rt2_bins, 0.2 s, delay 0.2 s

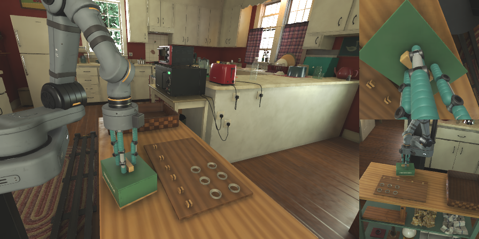R 332 -62 89, 0 0 -100, -98 -22 0, 42. Base. Camera 277 -580 434, 40 85 -35, 91 -42 4

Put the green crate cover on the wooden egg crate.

0 128 128 146 128 128 128 132 128 128 128
